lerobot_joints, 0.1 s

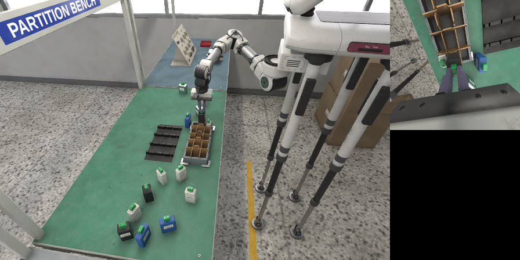R joints 49 108 -89 130 -76 80 -18, 587 107 162, 0 0 -100, 99 14 0, 12. Torso joints 651. Base. Camera 320 1067 852, 24 -73 -64, -96 -29 -2
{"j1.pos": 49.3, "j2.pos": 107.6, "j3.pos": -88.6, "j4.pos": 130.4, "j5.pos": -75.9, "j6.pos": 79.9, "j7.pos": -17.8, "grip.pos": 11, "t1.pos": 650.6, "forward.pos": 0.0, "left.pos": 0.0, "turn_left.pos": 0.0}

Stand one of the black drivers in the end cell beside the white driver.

{"j1.pos": 48.8, "j2.pos": 106.6, "j3.pos": -90.9, "j4.pos": 130.8, "j5.pos": -78.1, "j6.pos": 78.6, "j7.pos": -17.2, "grip.pos": 0, "t1.pos": 650.7, "forward.pos": -0.2, "left.pos": -0.1, "turn_left.pos": 0.0}
